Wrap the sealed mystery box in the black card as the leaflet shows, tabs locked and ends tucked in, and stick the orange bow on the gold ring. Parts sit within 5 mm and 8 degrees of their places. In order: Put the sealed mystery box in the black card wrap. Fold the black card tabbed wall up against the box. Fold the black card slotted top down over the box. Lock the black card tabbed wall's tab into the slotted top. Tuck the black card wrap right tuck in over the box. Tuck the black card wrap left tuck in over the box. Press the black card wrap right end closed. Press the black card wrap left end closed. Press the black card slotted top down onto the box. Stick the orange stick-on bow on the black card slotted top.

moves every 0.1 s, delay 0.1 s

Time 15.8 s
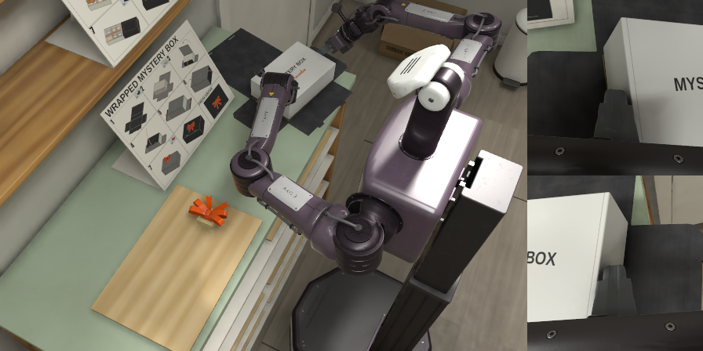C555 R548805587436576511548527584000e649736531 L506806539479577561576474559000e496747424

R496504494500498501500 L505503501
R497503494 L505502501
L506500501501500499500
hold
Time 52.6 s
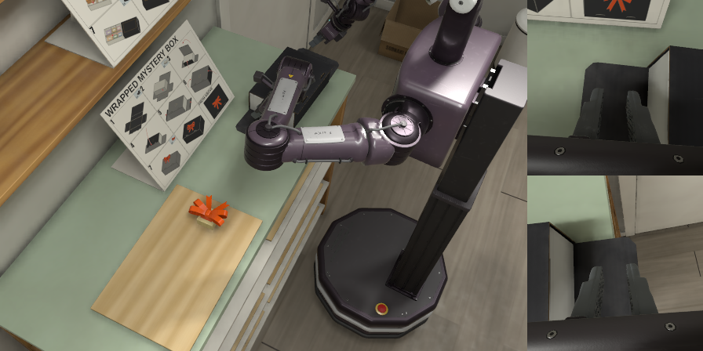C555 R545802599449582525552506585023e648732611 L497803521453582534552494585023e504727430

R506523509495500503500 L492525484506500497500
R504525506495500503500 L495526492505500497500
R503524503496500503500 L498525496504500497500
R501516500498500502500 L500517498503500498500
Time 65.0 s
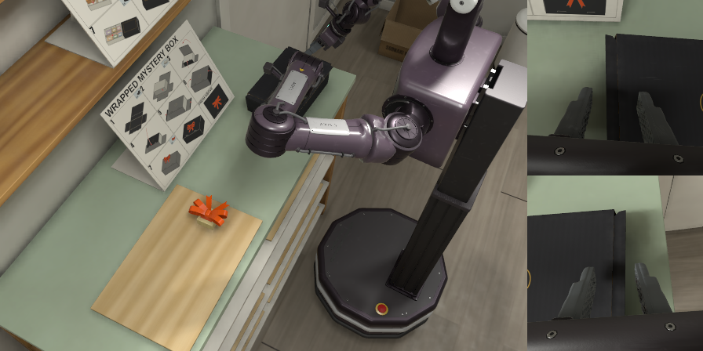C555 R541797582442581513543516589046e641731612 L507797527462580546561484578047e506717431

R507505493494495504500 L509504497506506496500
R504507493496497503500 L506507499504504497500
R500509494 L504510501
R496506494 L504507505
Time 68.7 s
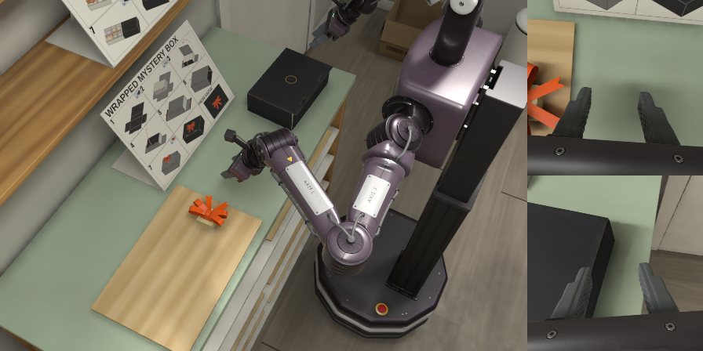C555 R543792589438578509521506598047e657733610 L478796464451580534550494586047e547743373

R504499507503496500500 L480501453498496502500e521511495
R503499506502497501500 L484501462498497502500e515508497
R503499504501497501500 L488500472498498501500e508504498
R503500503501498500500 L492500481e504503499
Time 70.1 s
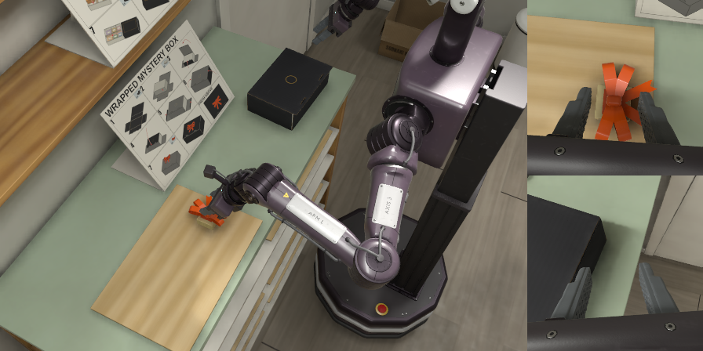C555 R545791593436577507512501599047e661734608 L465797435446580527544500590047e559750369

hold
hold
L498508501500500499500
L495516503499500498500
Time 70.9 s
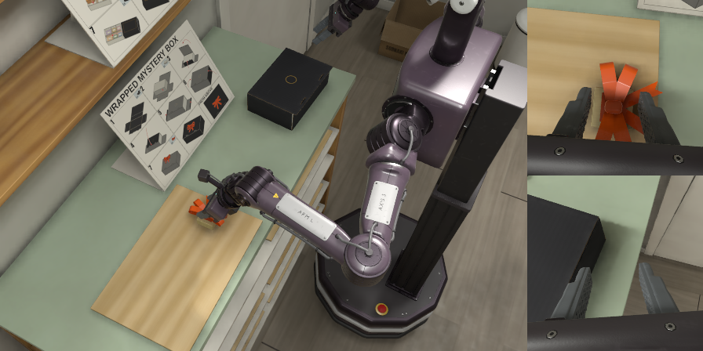C555 R545792594436577507512501599047e662734608 L462805437449582526544499590047e555747370

L501510500
L501509500
L501506500
hold
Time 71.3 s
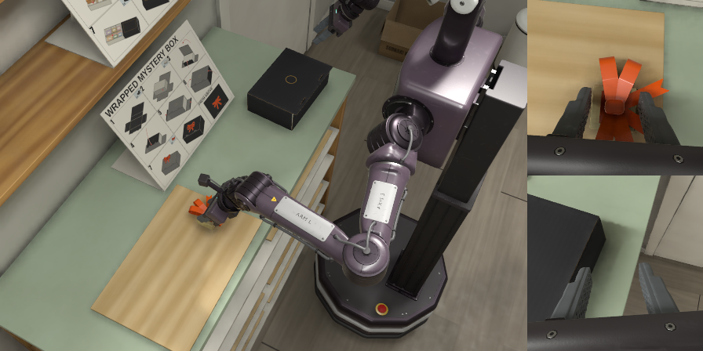C555 R545792594436577507512501599047e662734608 L462809437449582526544500590047e555746370

hold
hold
L501499500500500500462
L501499500
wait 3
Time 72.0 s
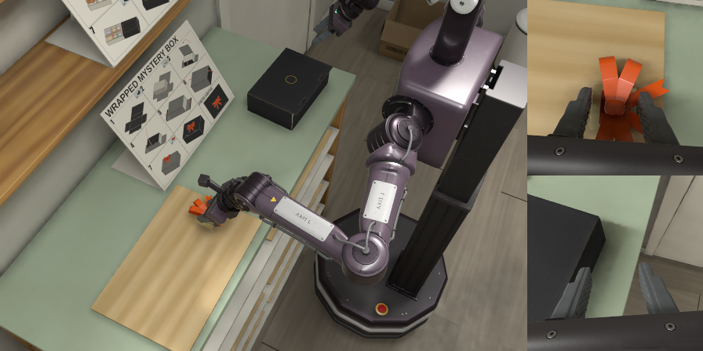C555 R545792594436577507512501599047e662734608 L462809437449582526544500590039e554746370

hold
hold
hold
L501495500
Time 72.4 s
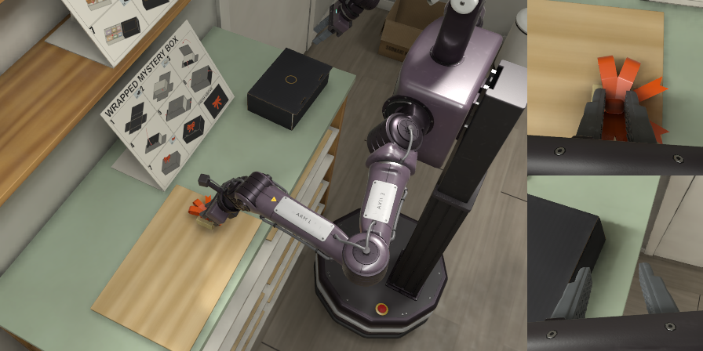C555 R545792594436577507512501599047e662734608 L462809437448582526544500590019e554746370

L502485499e499503501
L502476500500500501500e499503501
L502472500e499502500
L503474499
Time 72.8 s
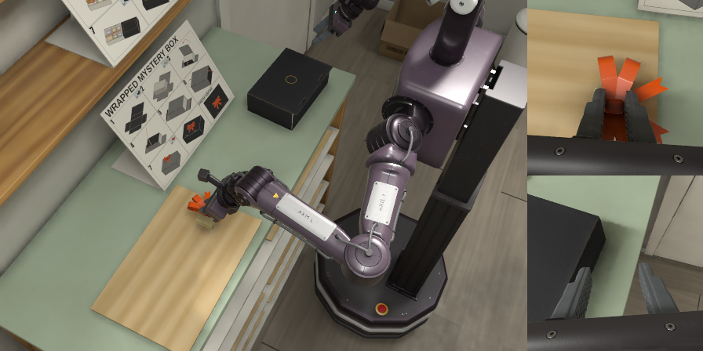C555 R545792593436577507512501599047e662734608 L462802437448581526544500590019e555747370

L502477499500500501500
L501484500
L501492500
hold
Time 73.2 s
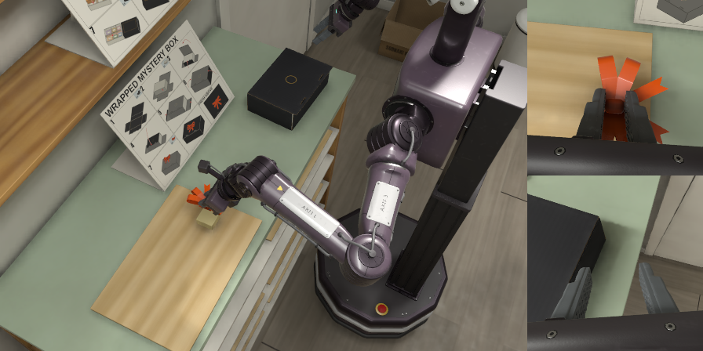C555 R545792594436577507512501599047e662734608 L463794436447581526544500590019e555747370

hold
L504499507501502500500
L508498515501505500500
L512498522500508500500
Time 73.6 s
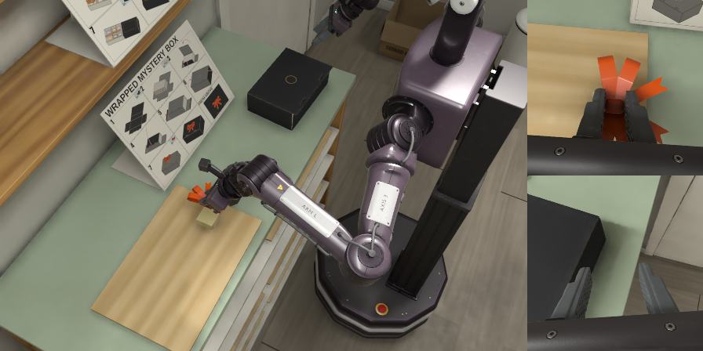C555 R545792593436577507512501599047e662734608 L464794439448581528546499589019e554747370

L515499528500510500500
L519499537500514500500e488496504
L522498544500517500500e483494506
L523497546500518500500e480489507
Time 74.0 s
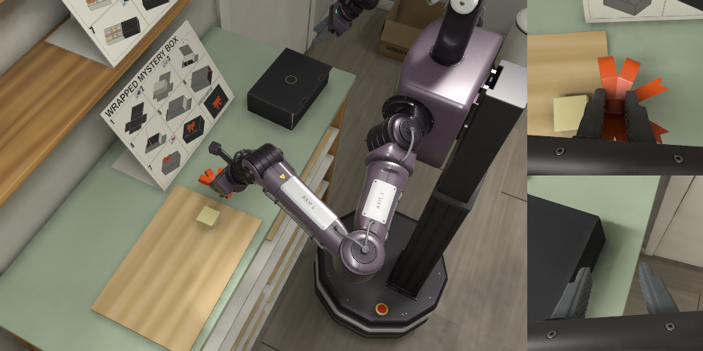C555 R545792594436577507512501599047e662734608 L471793453454581536562500579019e551746371

L524499545500518500500e479486508
L524498544500518500500e477486511
L523498543500517500500
L523498542500517500500
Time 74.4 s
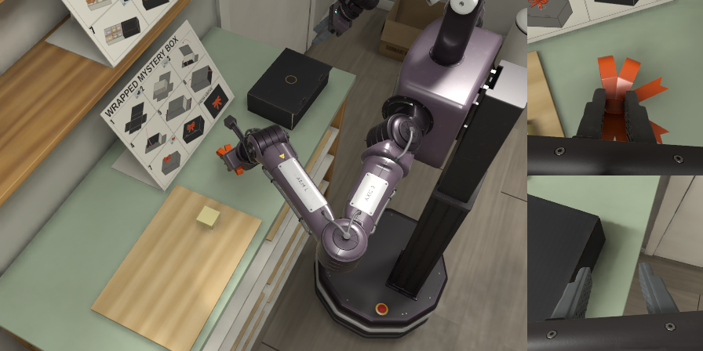C555 R545792594436577507512501599047e662734608 L481793473465581547581500559019e542740375

L523498542500518500500
L522498541501518500500
L522498540501518500500
L523498540500518500500e473480527
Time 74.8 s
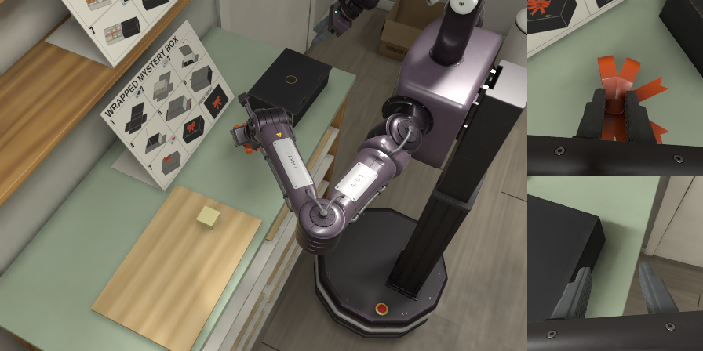C555 R545792594436577507512501599047e662734608 L491792492479581554594500535019e531733382

L523498540500518500500
L522497540500517500500
L523498540500517499500
L523498540500518500500
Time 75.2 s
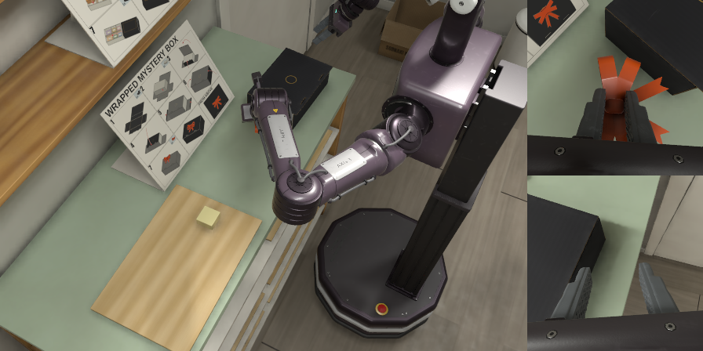C555 R545792594436577507512501599047e662734608 L501792510495582557600500509019e519725395

L523498540501518500500
L523498541501517500500e482487543
L523498540500517500500
L524497541500518500500
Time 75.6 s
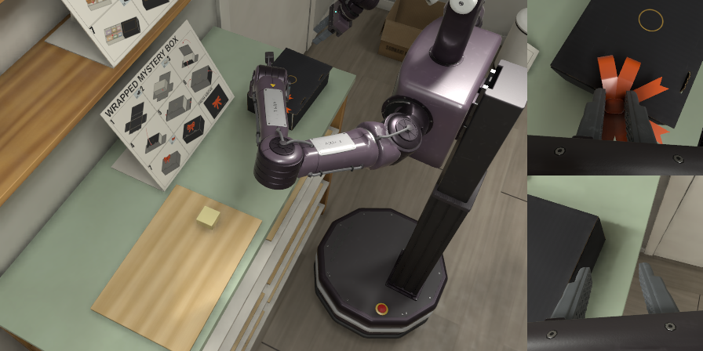C555 R545792594436577507512501599047e662734608 L510791529511582557598500481019e510720413

R501499499 L524498541500518500500
L523498540500517500500
L521498537501515500500
L516498527501510500500
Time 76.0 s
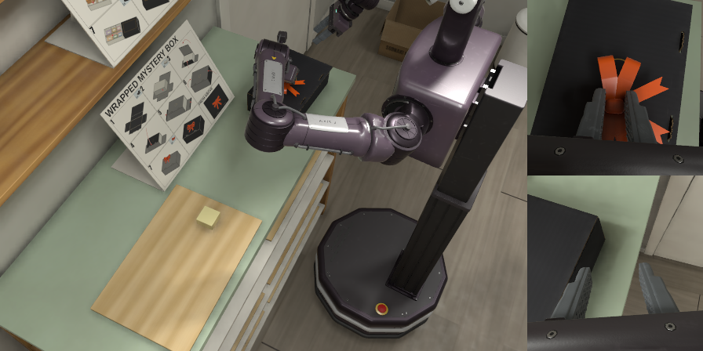C555 R545792594436577507512501599047e662734608 L520791545524582552591499458019e506716434

L510499516500506500500
L507499510500505500500e502496518
L506498508501504500500
L503498504
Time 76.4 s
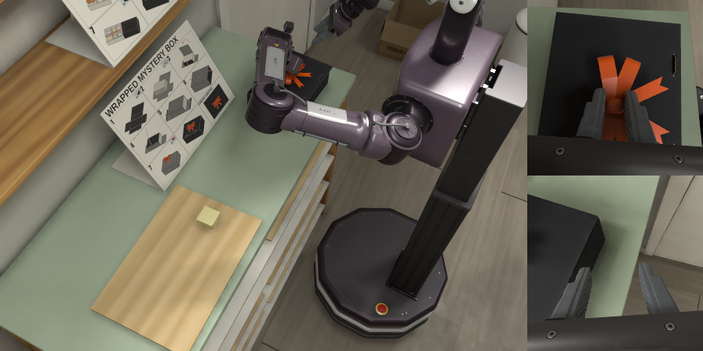C555 R546792594436577507512501599047e662734608 L525791555531582548584499446019e506715446

hold
hold
hold
hold
hold
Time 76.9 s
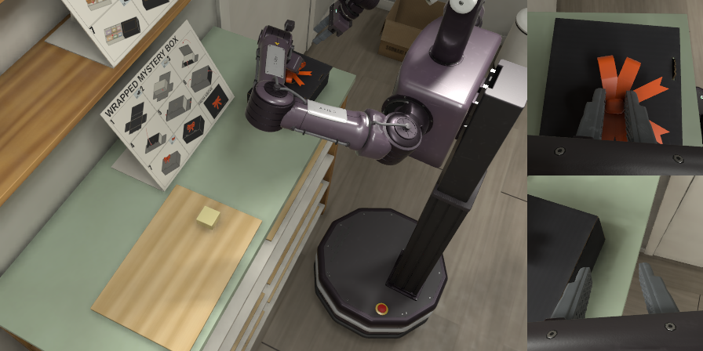C555 R545792594436577507512501599047e662734608 L526790556532582548584499446019e506715447

L500500497
hold
hold
hold
L501506499
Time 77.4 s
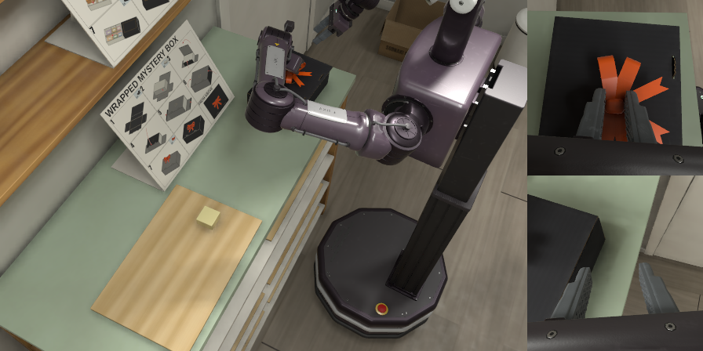C555 R545792594436577507512501599047e662734608 L526791556532582548584499446019e506715447

L501513498500500501500
L500513498
L501510498500499500500
L500507498
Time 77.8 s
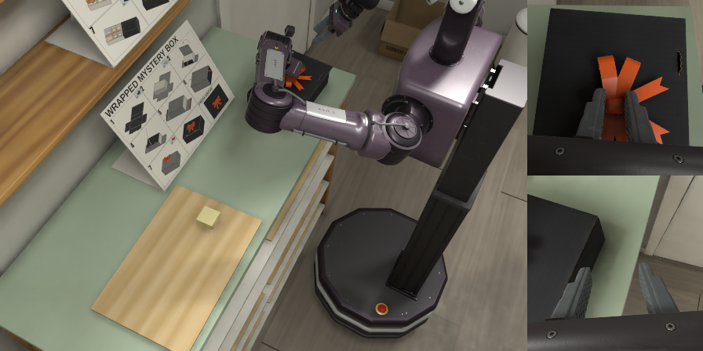C555 R545792594436577507512501599047e662734608 L526795556531582548584500446019e506717448

L500504498
L500503499
L501504499
L501505498
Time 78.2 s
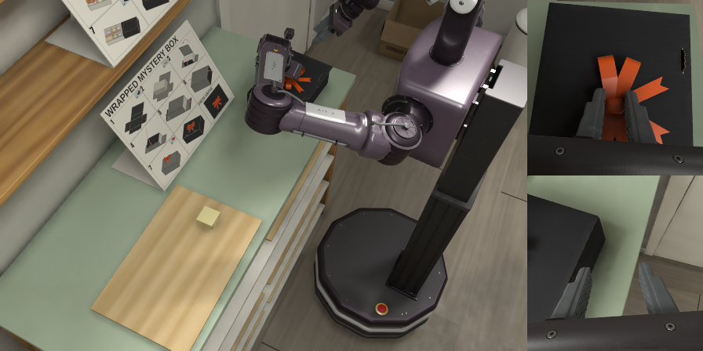C555 R546792594436577507512501599047e662734608 L525797556531582549585500447019e505718448

hold
L501502498
L501500498
L501499498
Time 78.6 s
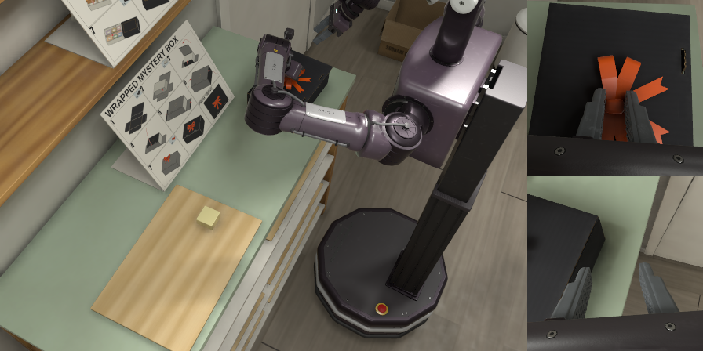C555 R546792594436577507512501599047e662734608 L525797556531582549585500447019e505718448

hold
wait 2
L501499499500500500531
hold
hold
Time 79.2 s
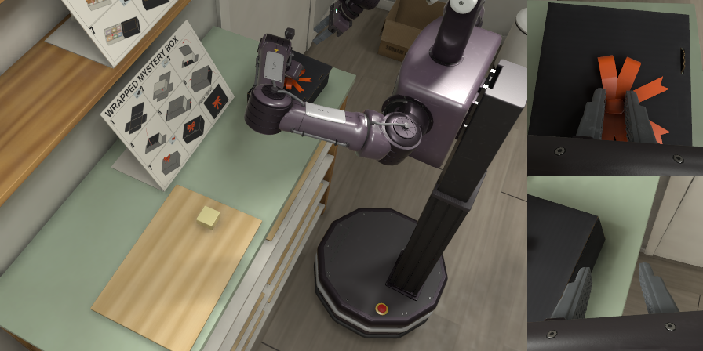C555 R545792594436577507512501599047e662734608 L526797555531582548585500447019e505718448

hold
hold
hold
L500498498
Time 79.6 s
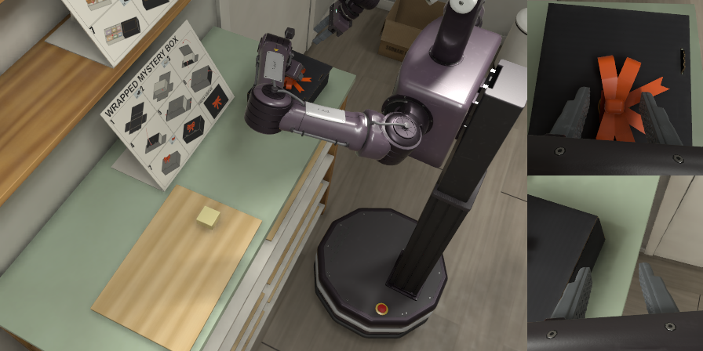C555 R545792594436577507512501599047e662734608 L526797556531582548585500447050e505718448

L500489498
L500479498
L499474497
L498472494501499500500
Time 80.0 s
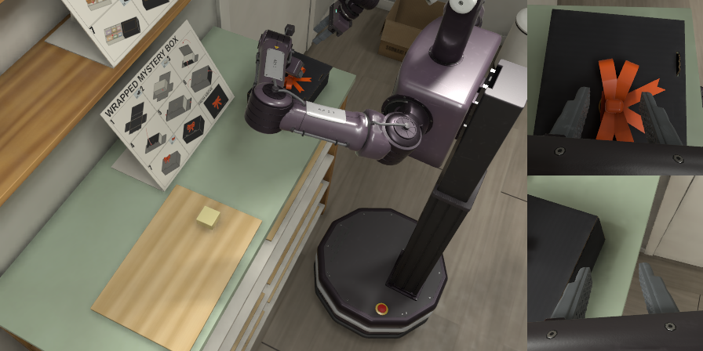C555 R545792594436577507512501599047e662734608 L525793555531582548585500447050e506716447

L493474487501496500500
L488476480502494499500
L483476473503492498500
L479477467503491498500
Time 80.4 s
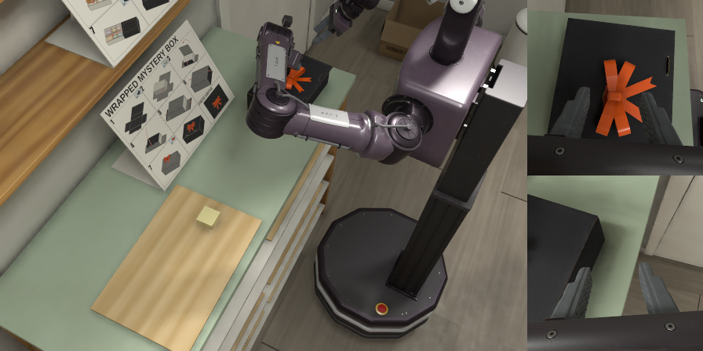C555 R546792594436577507512501599047e662734608 L522781551528581551587500451050e507713438

L479478466503491499500e507500460
L481480470503491499500e509499464
L486485478502493499500
L491490485501495499500
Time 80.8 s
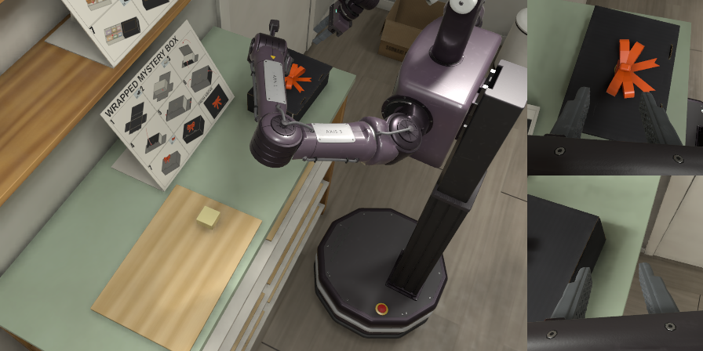C555 R545791594436577507512501599047e662734608 L513772537522578559593501464050e510712420

L495495493
L499498497
hold
hold
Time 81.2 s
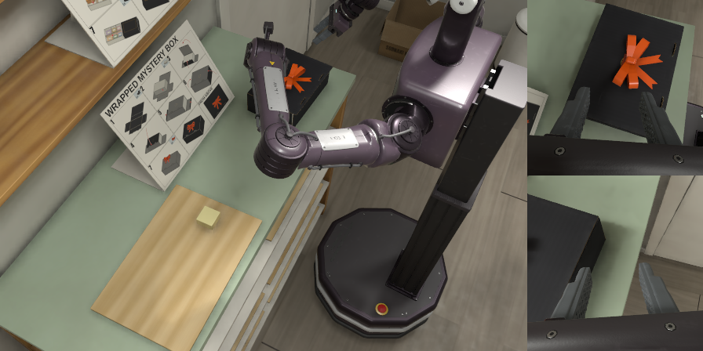C555 R545792594436577507512501599047e662734608 L510769533520577561595500469050e511713415

hold
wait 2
L500500499
hold
hold
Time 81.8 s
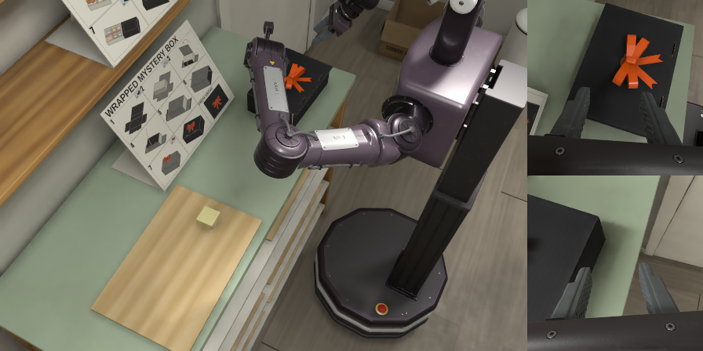C555 R545792594436577507512501599047e662734608 L510769533520577561595500469050e511713415

hold
hold
hold
hold
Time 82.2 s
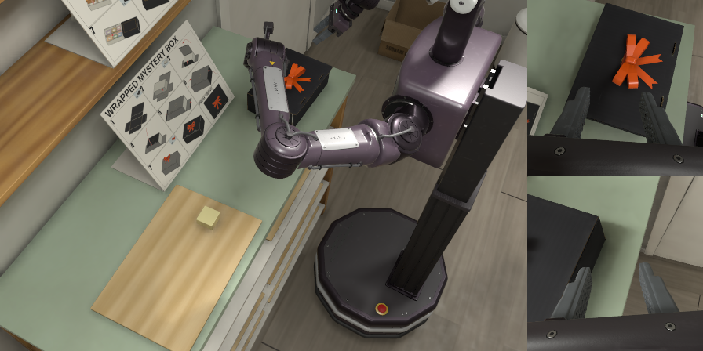C555 R545792594436577507512501599047e662734608 L510769533520577561595500469050e511713415

hold
hold
hold
hold
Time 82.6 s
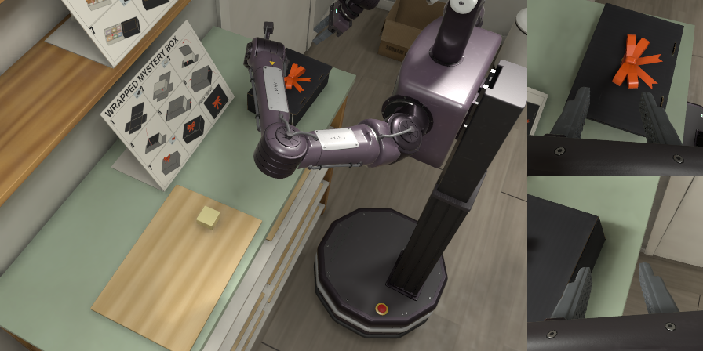C555 R545792594436577507512501599047e662734608 L510769533520577561595500469050e511713415

done
